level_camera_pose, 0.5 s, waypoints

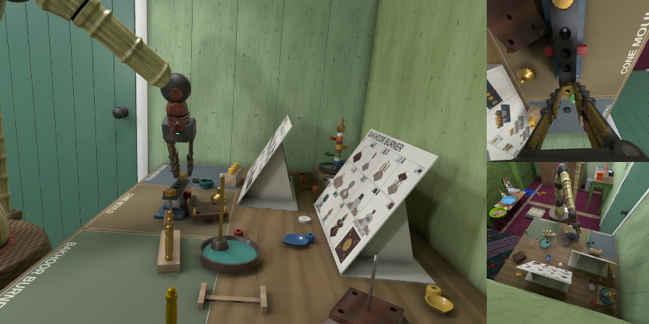R -178 274 1040, 1 92 39, -100 0 5, 28. Base. Camera 374, 1 22 97, 100 -6 0
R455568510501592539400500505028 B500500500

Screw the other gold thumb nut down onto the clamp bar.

R456569510502592539400500505038
